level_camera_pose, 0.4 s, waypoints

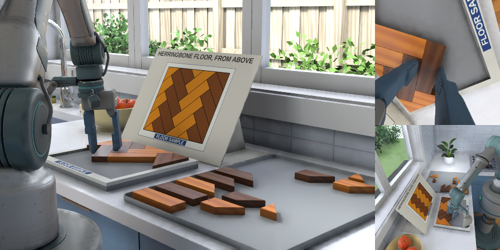R -236 343 1399, 4 100 0, -100 4 6, 44. Base. Camera 379, 0 20 98, 100 1 0
R441586600504600500400504506044 B500500500

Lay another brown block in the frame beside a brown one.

R442582599505600500400505506044
